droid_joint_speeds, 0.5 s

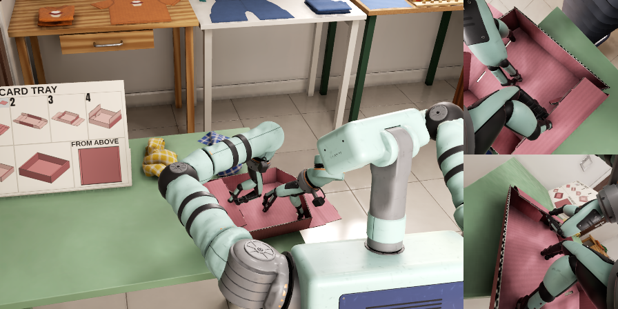R joints 128 37 -117 101 -109 21 -138, 526 57 13, 2 2 -100, 51 86 3, 81, tips 13 -7 102, 18 89 104, 3 90 105. L joints 98 47 -71 88 135 -136 32, 539 190 54, -14 81 -57, -10 56 82, 0, tips 13 -28 103, 17 -38 104, 4 -37 105. Torso joints 125. Base. Camera -542 397 972, 81 -15 -57, -16 -99 3

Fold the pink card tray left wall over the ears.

[0.00, 0.00, 0.00, 0.00, 0.01, 0.00, -0.01, 0.14, 0.000, 0.000, 0.000, 0.000, 0.000, 0.000, 0.000, 0.000, 0.000, -0.05, 0.00, 0.01, 0.00, -0.06, 0.02, -0.03, 1.00, 0.000, 0.000, 0.000, 0.000, 0.000, 0.000, 0.000, 0.000, 0.000, 0.000, 0.000, 0.000, 0.000]
